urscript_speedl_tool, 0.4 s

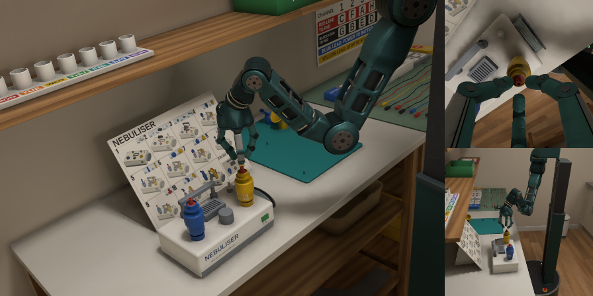R -31 602 1085, 1 100 2, 89 0 -46, 21, tips 0 -18 152, 17 10 153, -16 9 152. Base. Camera 827, -6 47 88, 99 13 0

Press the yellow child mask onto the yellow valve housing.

speedl(in_tool([0.196, -0.075, -0.042, 0.00, -0.03, 0.51]), a=5)
rq_move(161)
set_thumb([0.000, -0.045, 0.000])
set_index([0.036, 0.021, -0.002])
set_middle([-0.041, 0.023, 0.000])
set_base([0.000, 0.000, 0.000])
